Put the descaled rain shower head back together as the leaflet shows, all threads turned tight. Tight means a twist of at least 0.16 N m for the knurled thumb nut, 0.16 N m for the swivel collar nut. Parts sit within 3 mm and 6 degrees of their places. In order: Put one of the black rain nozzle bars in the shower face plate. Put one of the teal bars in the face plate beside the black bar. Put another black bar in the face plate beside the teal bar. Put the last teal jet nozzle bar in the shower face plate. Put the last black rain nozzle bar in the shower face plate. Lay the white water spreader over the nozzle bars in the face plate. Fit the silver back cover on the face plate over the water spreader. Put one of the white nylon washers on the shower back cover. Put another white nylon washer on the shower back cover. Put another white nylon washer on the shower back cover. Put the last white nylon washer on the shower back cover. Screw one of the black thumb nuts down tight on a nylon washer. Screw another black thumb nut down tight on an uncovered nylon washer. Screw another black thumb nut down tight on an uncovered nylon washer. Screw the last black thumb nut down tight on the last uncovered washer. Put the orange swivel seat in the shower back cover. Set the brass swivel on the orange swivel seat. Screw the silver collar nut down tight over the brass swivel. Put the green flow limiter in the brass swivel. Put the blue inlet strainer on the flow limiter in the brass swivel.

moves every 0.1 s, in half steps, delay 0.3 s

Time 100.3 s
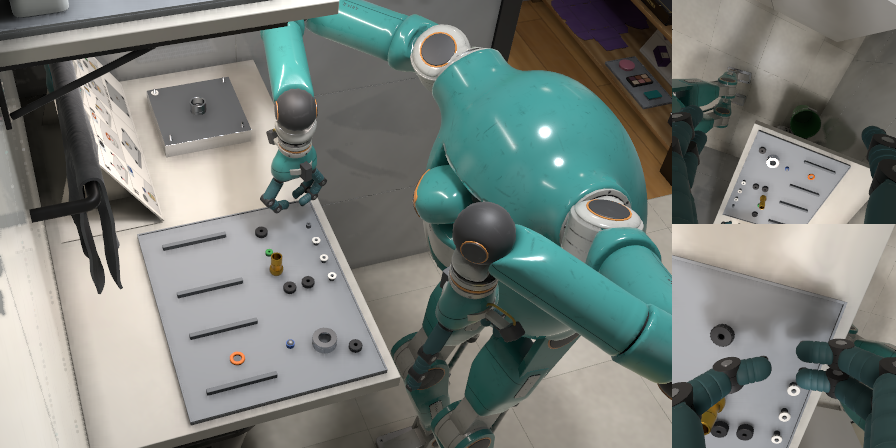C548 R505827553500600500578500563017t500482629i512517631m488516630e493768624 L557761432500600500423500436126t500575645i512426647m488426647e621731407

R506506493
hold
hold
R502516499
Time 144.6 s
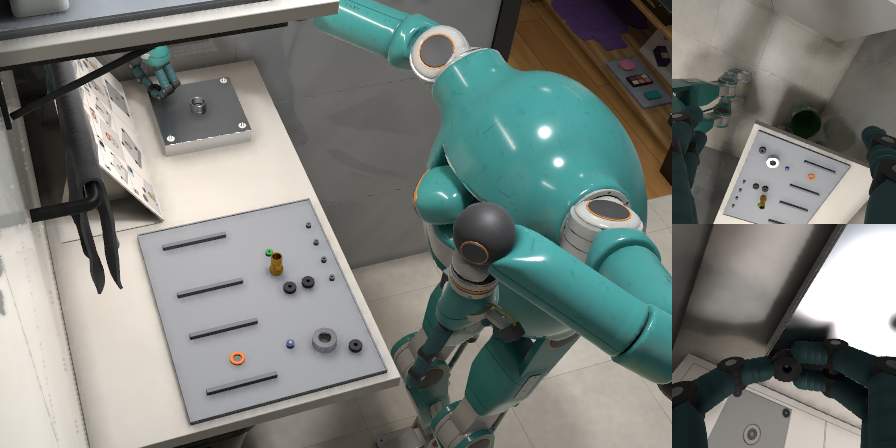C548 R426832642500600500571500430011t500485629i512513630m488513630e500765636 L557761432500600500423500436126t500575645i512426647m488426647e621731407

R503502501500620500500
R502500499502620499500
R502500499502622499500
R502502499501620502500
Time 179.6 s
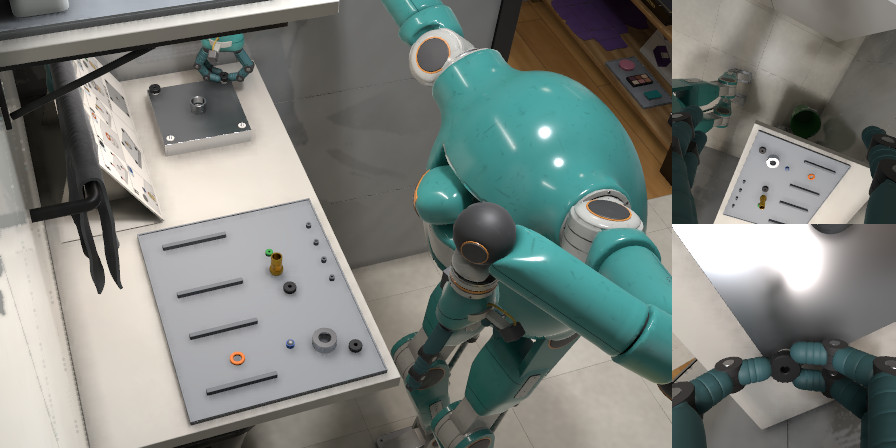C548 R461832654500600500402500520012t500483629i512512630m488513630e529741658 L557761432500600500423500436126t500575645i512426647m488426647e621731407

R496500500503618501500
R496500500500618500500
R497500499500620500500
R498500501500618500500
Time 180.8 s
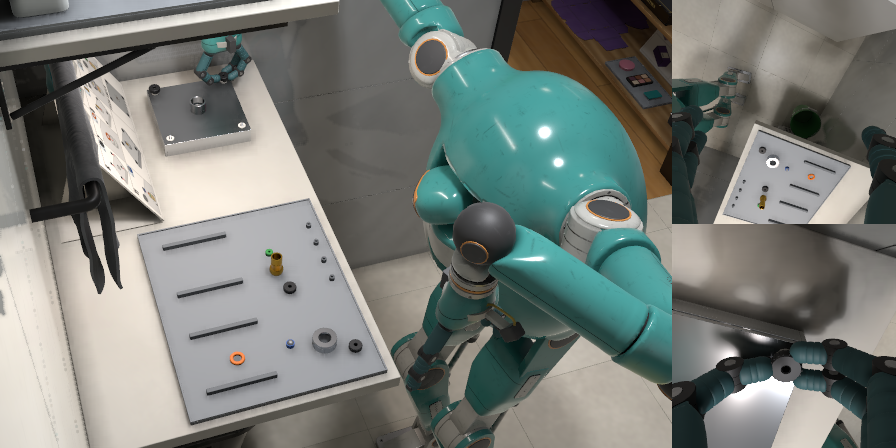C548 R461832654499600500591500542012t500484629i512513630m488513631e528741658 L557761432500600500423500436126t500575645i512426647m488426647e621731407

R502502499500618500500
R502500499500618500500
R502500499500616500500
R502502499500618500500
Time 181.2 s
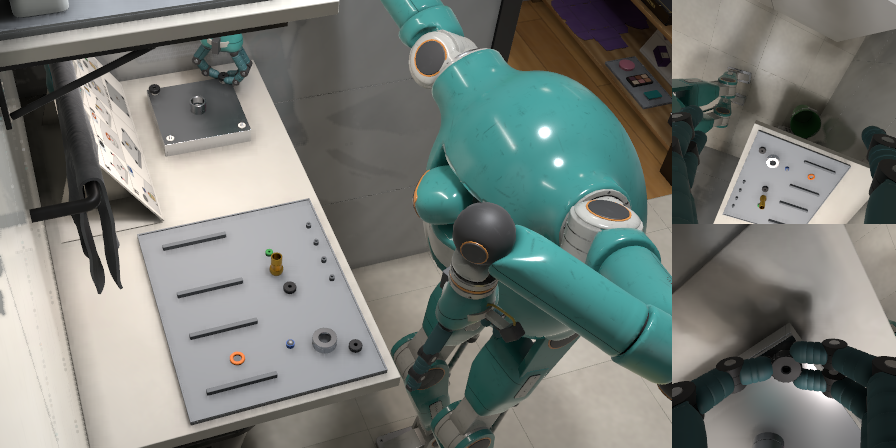C548 R461832654500600500590501457012t500484629i512513630m488513630e528741658 L557761432500600500423500436126t500575645i512426647m488426647e621731407

R502502499500618500500
R502500499500618500500
R501500497500618500500
R501502497502616499500
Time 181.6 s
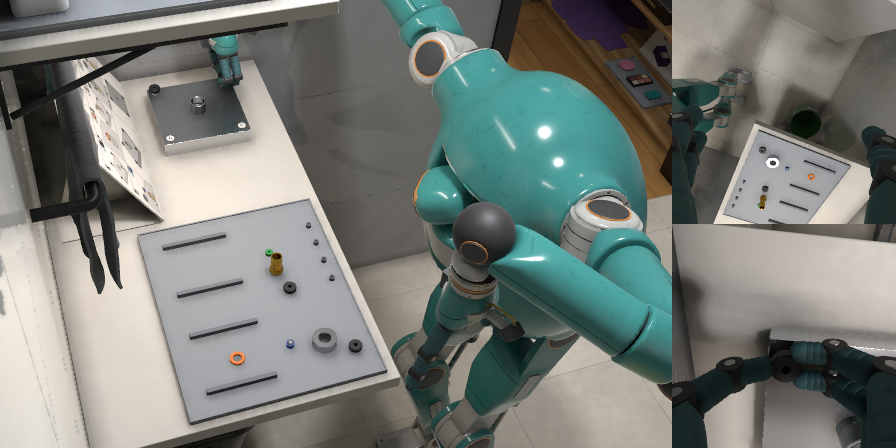C548 R461832654500600500537500407012t500484629i512513630m488513630e528741658 L557761432500600500423500436126t500575645i512426647m488426647e621731407

R501502497502616499500
R501500497501618502500
R499500498501614502500
R499502498500580500500
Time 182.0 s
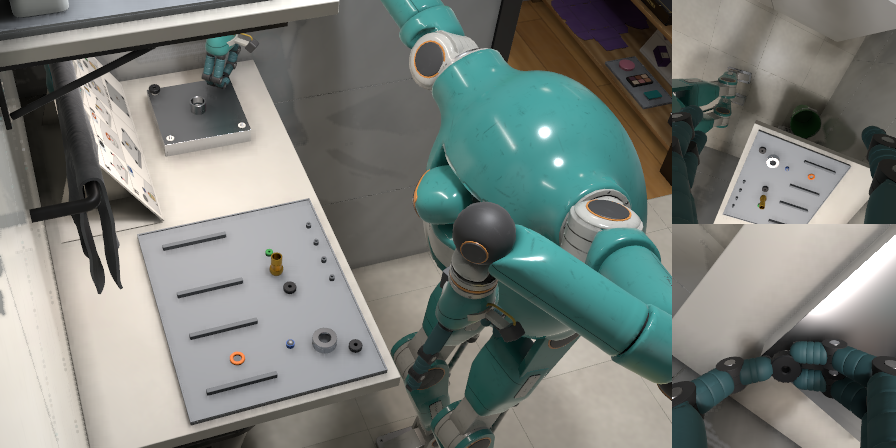C548 R461832654501600500453500412012t500484629i512513630m488513630e528741657 L557761432500600500423500436126t500575645i512426647m488426647e621731407

hold
R499500498500506500500
hold
Rt500507497m500494498
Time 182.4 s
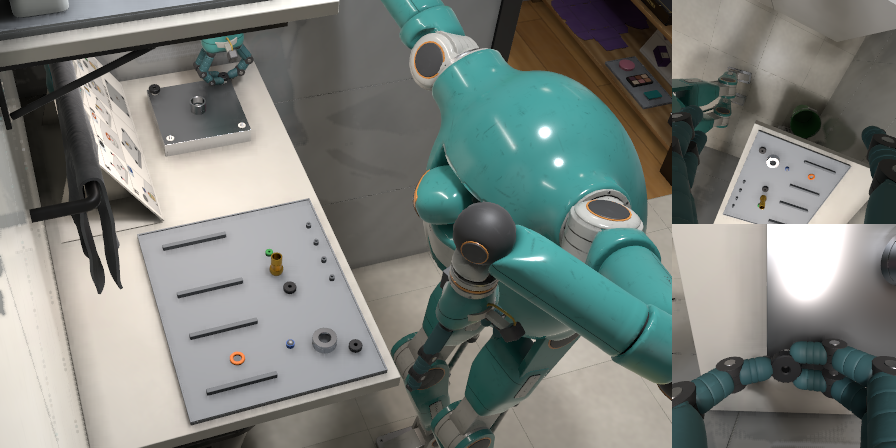C548 R461832654500600500408500461012t500484629i512513630m488513630e528740657 L557761432500600500423500436126t500575645i512426647m488426647e621731407

Rt500503499i500498499m500498499
R499502498500496500500t500499500i500501500m500501500
Rt500498500i500502500m500502500
R499502498500494500500t500497500i500503500m500503500
Rt500496500i500504500m500504500
R500500500500494500500t500496500i500505500m500505500
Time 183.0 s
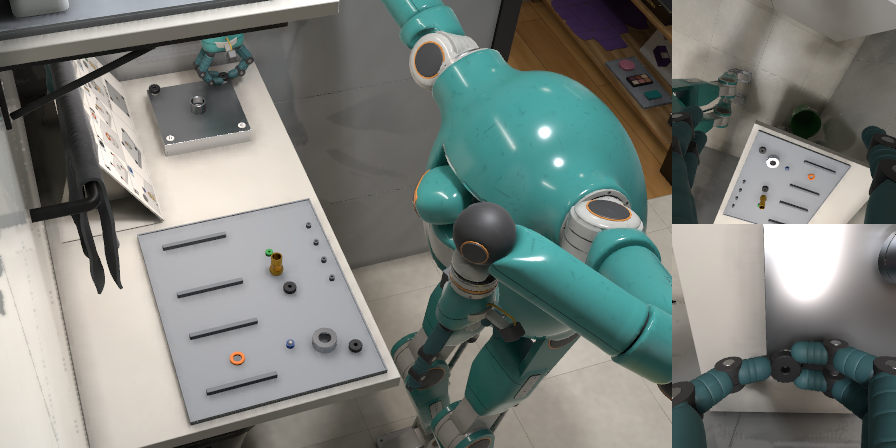C548 R461832654500600500408500460015t500482630i512514630m488515631e528740657 L557761432500600500423500436126t500575645i512426647m488426647e621731407

R501498502500492500500i500504500
R501498502500486500500t500500499m500502500
R501500502500452500500t500501500
R499500503500410500500
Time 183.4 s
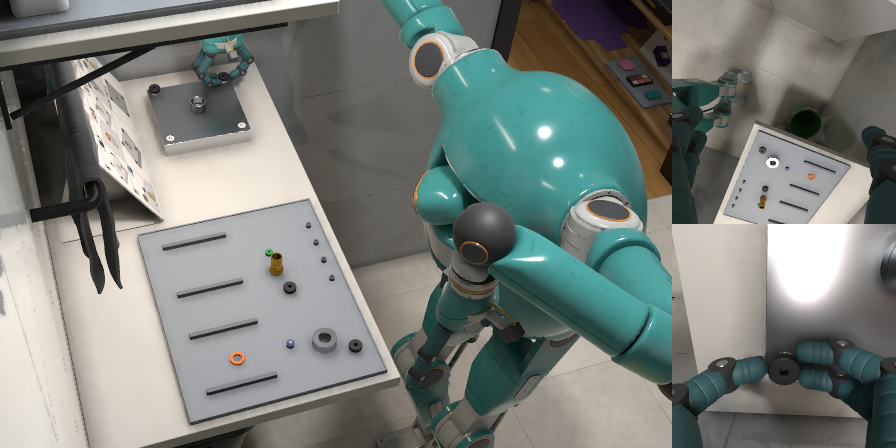C548 R461832654500600500410500456023t500478630i512518631m488519631e528741657 L557761432500600500423500436126t500575645i512426647m488426647e621731407

R498500501500388500500
R498500501500382500500
R500500500500380500500
R501500502500382500500
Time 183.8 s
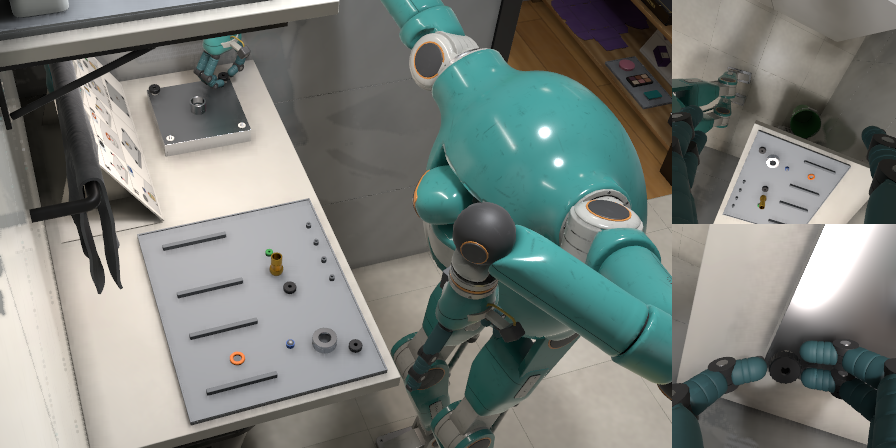C548 R461832654500600500447500415024t500479630i512520631m488520631e528740657 L557761432500600500423500436126t500575645i512426647m488426647e621731407

R501500502500382500500
R498500501499382498500
R498500501499382498500
R497500499500382500500
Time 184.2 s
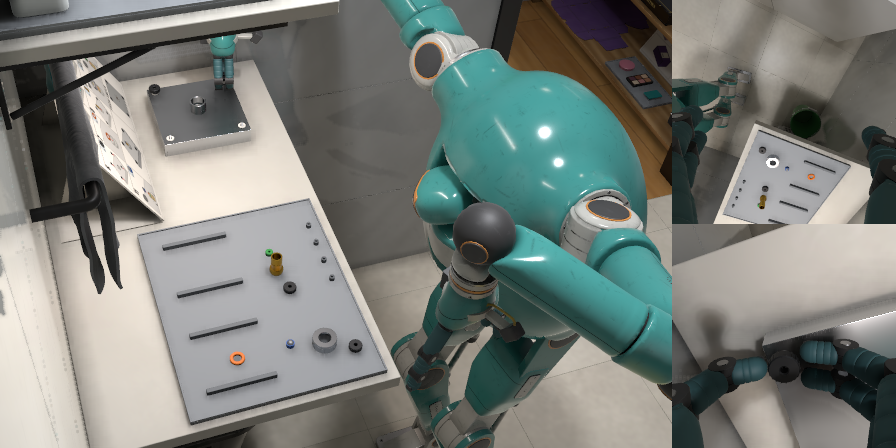C548 R461832654500600500521500402024t500479630i512520631m488520631e528740657 L557761432500600500423500436126t500575645i512426647m488426647e621731407

R497500499500380500500
R499500498500380500500
R499502498499382498500
R499500498499382498500
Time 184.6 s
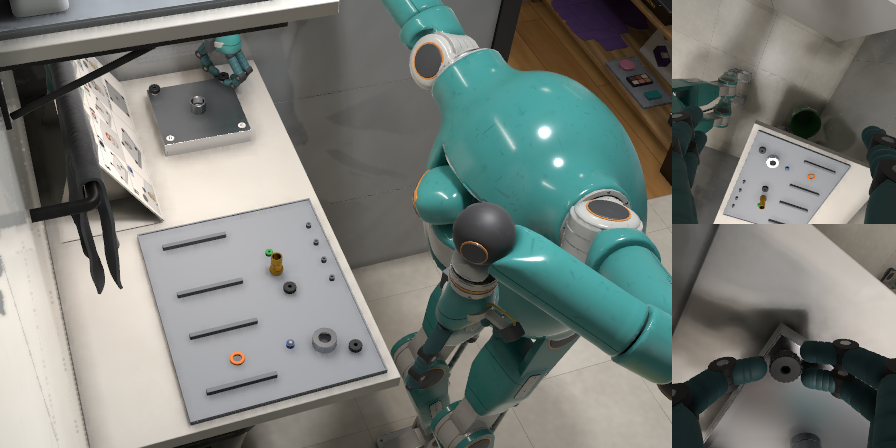C548 R461832654500600500589500453024t500479630i512520631m488520631e528741657 L557761432500600500423500436126t500575645i512426647m488426647e621731407

R499500498500380500500
R501500497498382501500
R502500499498382501500
R502500499500382500500
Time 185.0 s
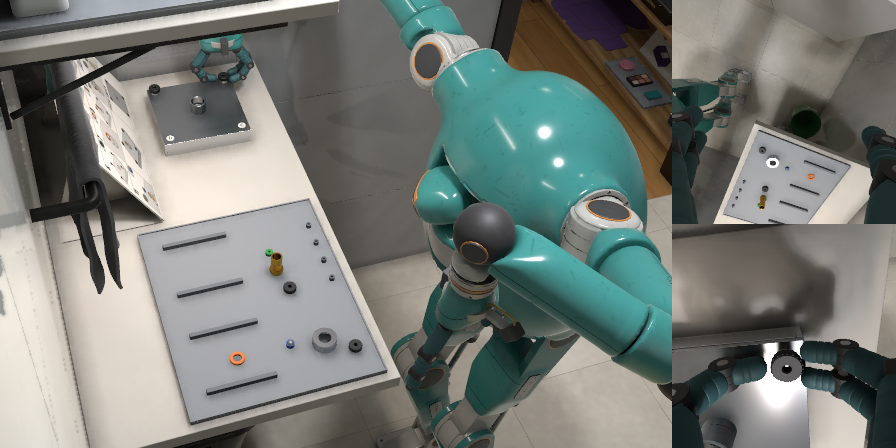C548 R461832654500600500588500548024t500479630i512520631m488520631e528741657 L557761432500600500423500436126t500575645i512426647m488426647e621731407

R502500499500382500500
R502500499499380498500
R501500502499382498500
R503500501500382500500
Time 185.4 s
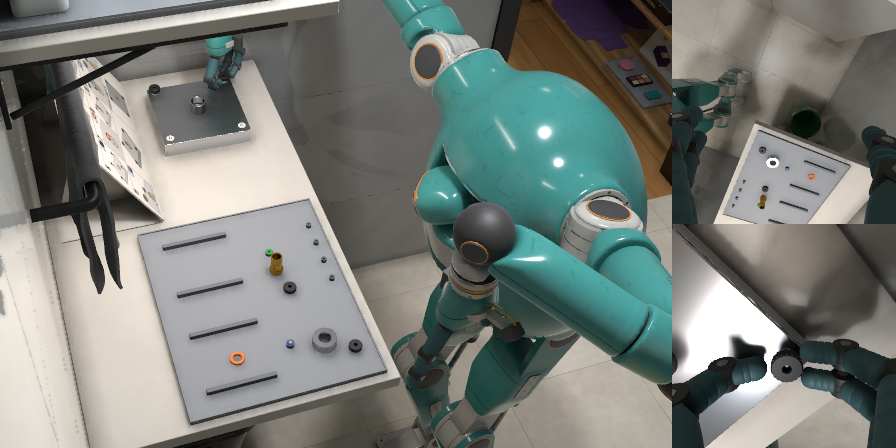C548 R461832653500600500530500596024t500479630i512520631m488520631e528740657 L557761432500600500423500436126t500575645i512426647m488426647e621731407

R503500501500382500500
R503500501500380500500
R501500502499382498500
R500500500499384498500
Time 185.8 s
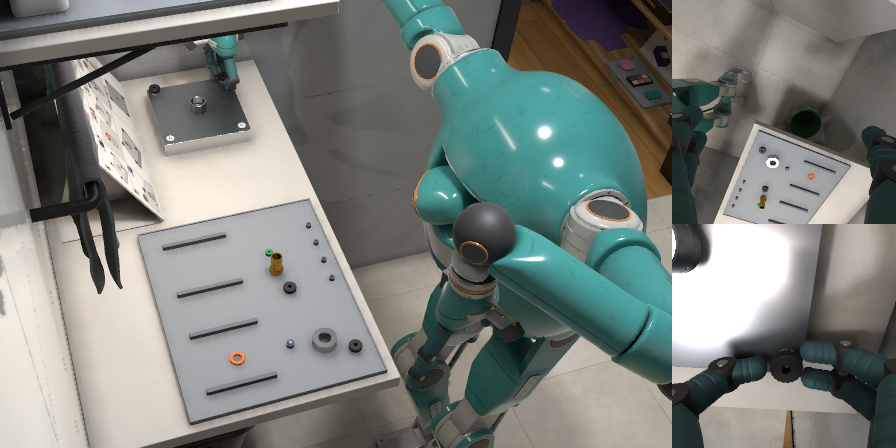C548 R461832654500600500446500584024t500479630i512520631m488520631e528740657 L557761432500600500423500436126t500575645i512426647m488426647e621731407

R500500500500420500500
R500500500500466500500
hold
hold
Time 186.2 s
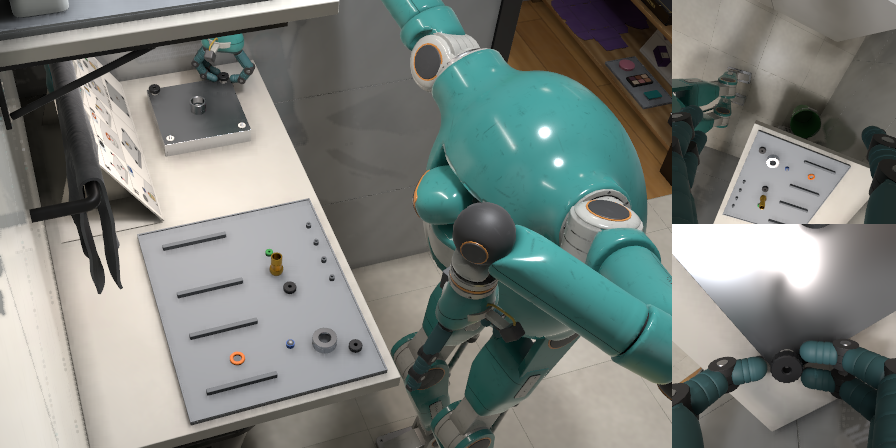C548 R462832654500600500401500516024t500479630i512520631m488520631e528740657 L557761432500600500423500436126t500575645i512426647m488426647e621731407

hold
R498500501500504500500t500503500i500497500m500497500
Rt500505500i500495500m500495500
R500500500500504500500t500505500i500495500m500495500
R500500500500514500500t500504500i500495500m500495500
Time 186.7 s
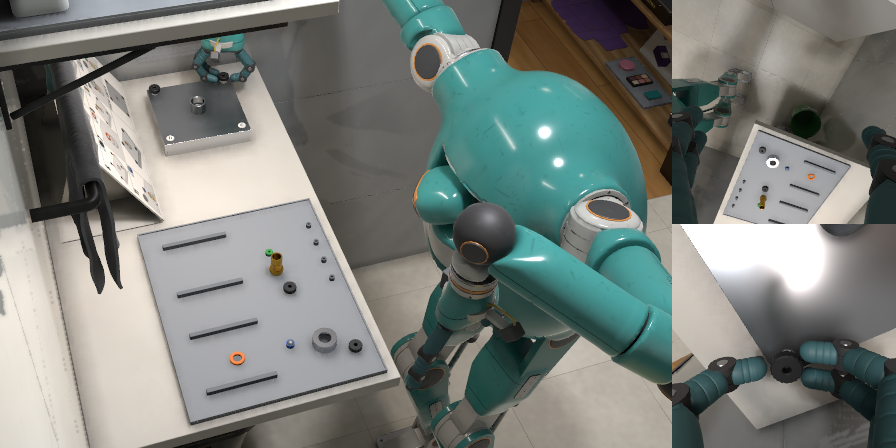C548 R462832654500600500400500509024t500479630i512520631m488520631e528740657 L557761432500600500423500436126t500575645i512426647m488426647e621731407

R500500500500554500500t500498500i500495500m500498500
R500500500500594500500t500500499i500499499m500499499
R500500500500614500500t500503497i500498498m500497498
R500500500501620502500t500506496i500498498m500495497
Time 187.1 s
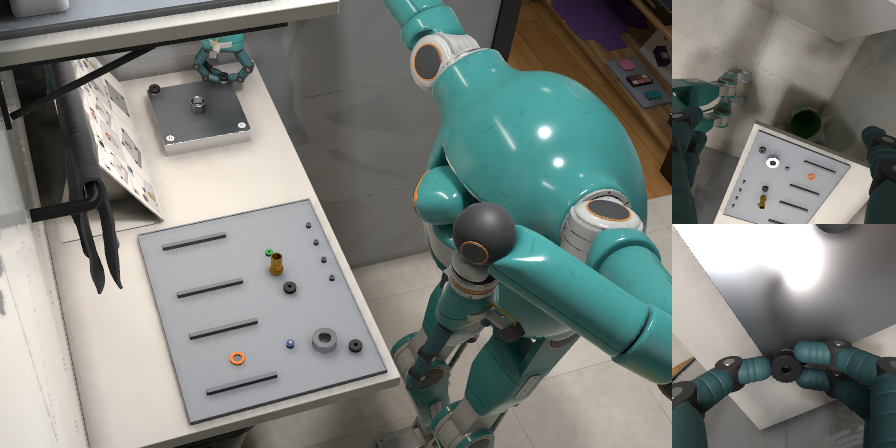C548 R461832654500600500402500519014t500483630i512514631m488515631e528740657 L557761432500600500423500436126t500575645i512426647m488426647e621731407

R500500500501622502500i500497498
R500500500500620500500t500506497i500496498m500495498
R498500501500622500500
R498498501500620500500t500506497m500494497
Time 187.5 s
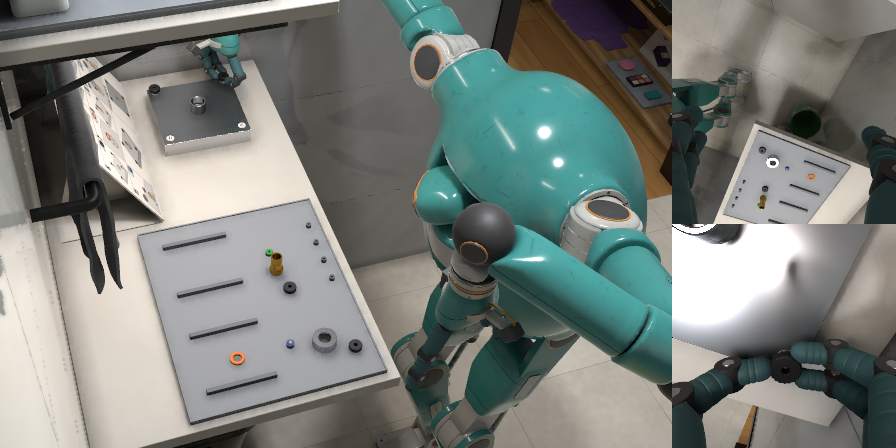C548 R461832654500600500439500579013t500483629i512513630m488515630e528740657 L557761432500600500423500436126t500575645i512426647m488426647e621731407

R498498501503620501500t500508497i500494498m500493497
R498500501503620501500
R498500501500620500500
R498500501500622500500
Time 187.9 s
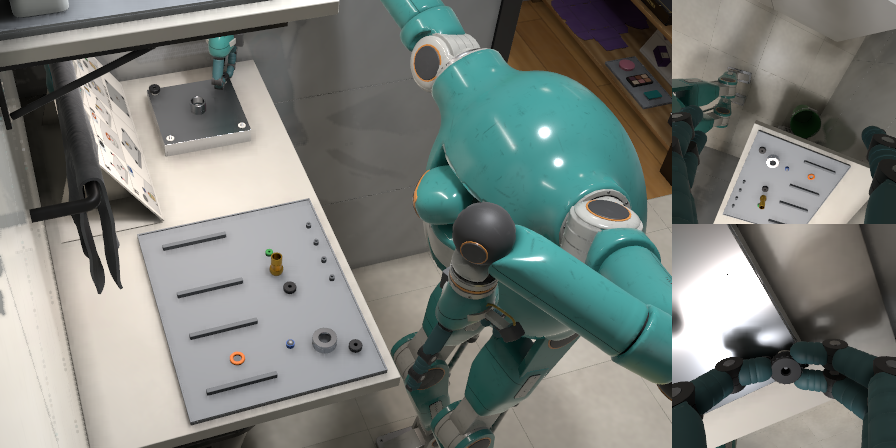C548 R461832654500600500523500597012t500484628i512513630m488514630e528741657 L557761432500600500423500436126t500575645i512426647m488426647e621731407

R498500501501622502500
R500500500501620502500
R501500502500620500500
R501500502500620500500
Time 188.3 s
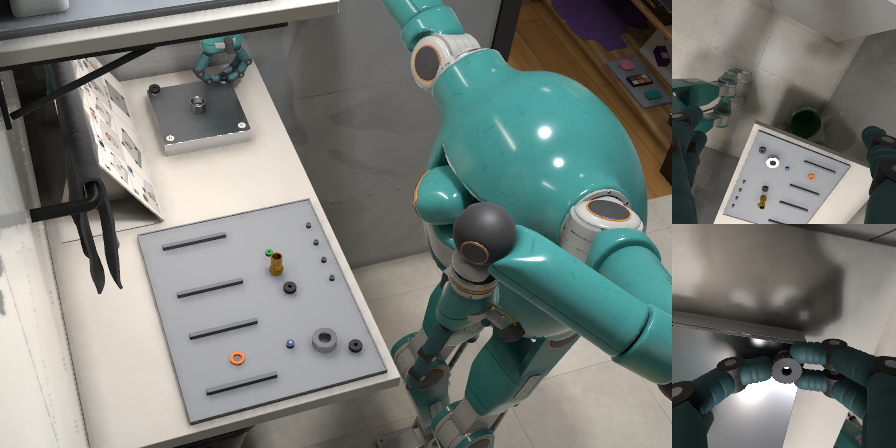C548 R461832654500600500595500532011t500485629i512513630m488514630e528741657 L557761432500600500423500436126t500575645i512426647m488426647e621731407

R500500500500620500500
R500500500501620502500
R500500500501620502500
R500500500500620500500
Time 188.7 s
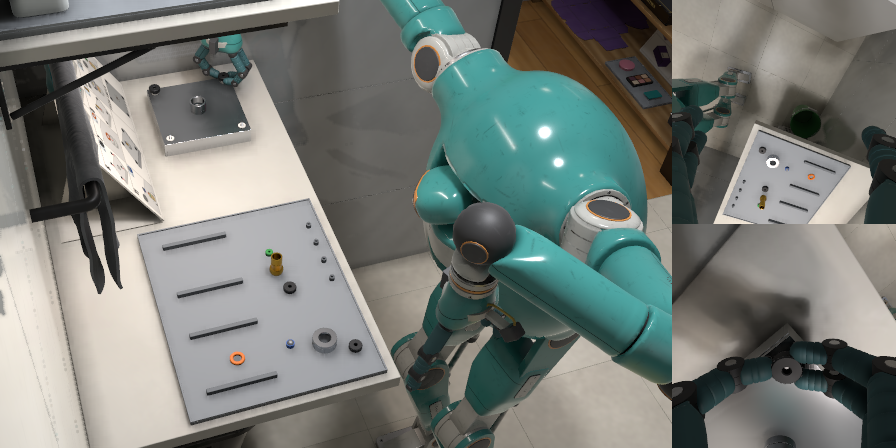C548 R461832654500600500585500448011t500485629i512513630m488514630e528741657 L557761432500600500423500436126t500575645i512426647m488426647e621731407

R500500500500622500500
R500500500500620500500
R500500500500620500500
R500500500502620499500
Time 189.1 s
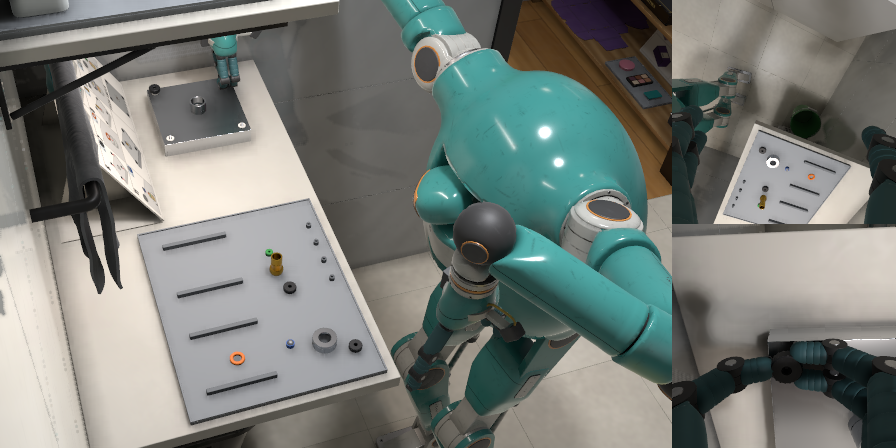C548 R461832655500600500524500403011t500485629i512513630m488514630e528741657 L557761432500600500423500436126t500575645i512426647m488426647e621731407

R500500500502622499500
R500500500500612500500
R500500500501572502500
hold
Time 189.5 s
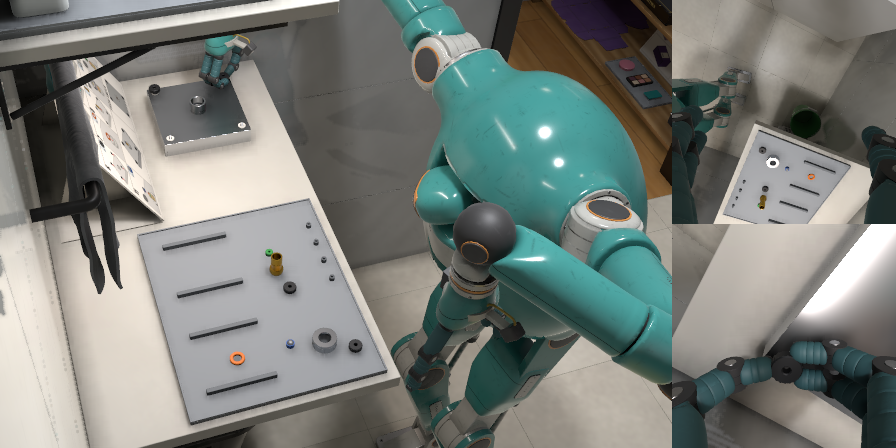C548 R461832654500600500440500420011t500485629i512513630m488514630e528740657 L557761432500600500423500436126t500575645i512426647m488426647e621731407

R498500501500504500500
hold
Ri500493496
hold
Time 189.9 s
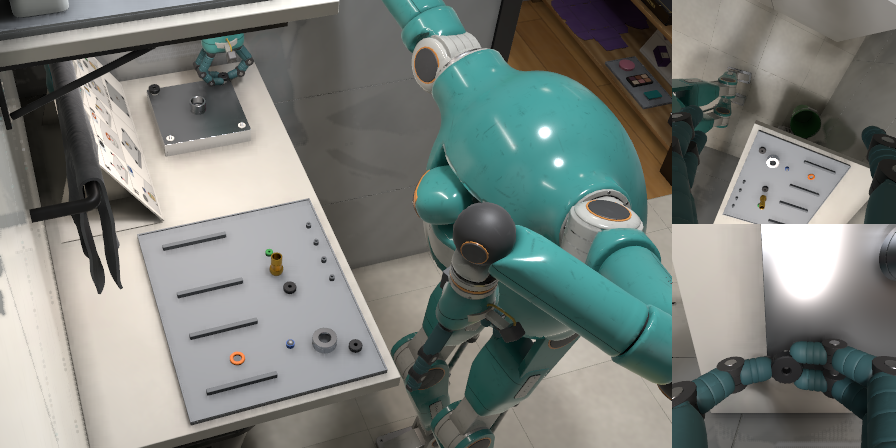C548 R462833654500600500407500463011t500485629i512513630m488514630e528740657 L557761432500600500423500436126t500575645i512426647m488426647e621731407

hold
R501500502500498500500t500505498i500496498m500495498
R501500502500496500500t500501499i500499499m500498499
R501500502500496500500t500499500i500501500m500501500
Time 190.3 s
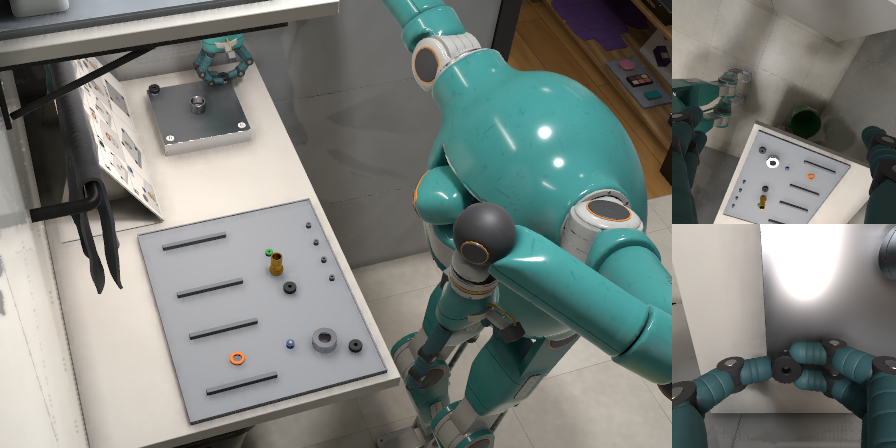C548 R461833654500600500407500463011t500485629i512512630m488514630e528740657 L557761432500600500423500436126t500575645i512426647m488426647e621731407

R501500502500496500500t500498500i500502500m500502500
R501500502500492500500t500497500i500503500m500503500
R501500502499480498500t500496500i500505500m500504500
R498500501499442498500i500506500m500505500
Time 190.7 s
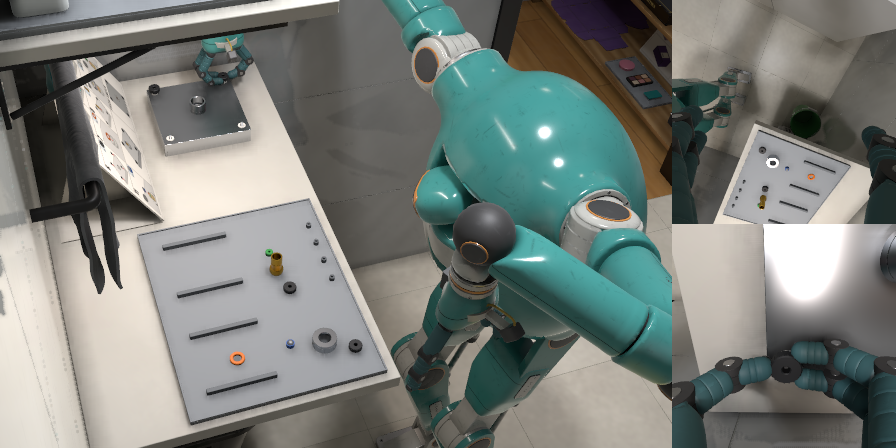C548 R461832654500600500408500460014t500483629i512514631m488515631e528740657 L557761432500600500423500436126t500575645i512426647m488426647e621731407

R498500501500404500500i500505500m500503500
R498500501500386500500i500502500
R500500500500382500500
R497502499499380498500i500499500
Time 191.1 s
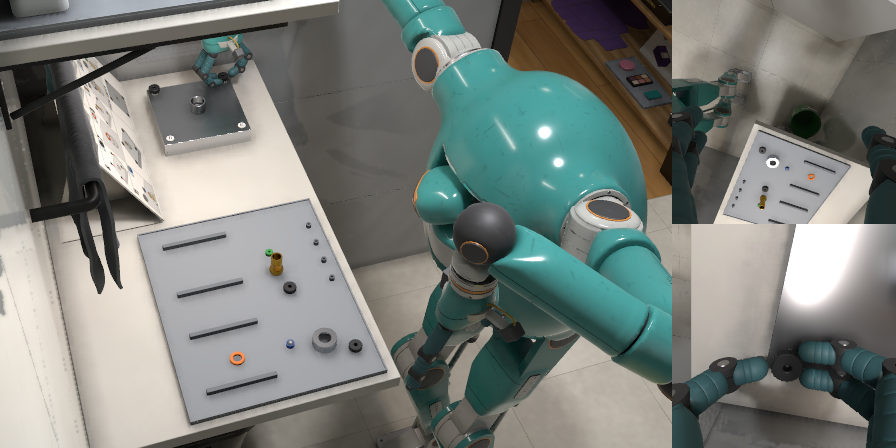C548 R461832655500600500424500435023t500479629i512519631m488520631e528740657 L557761432500600500423500436126t500575645i512426647m488426647e621731407

R498500501499380498500
R498500501500380500500
R500500500500380500500
R499500498500380500500
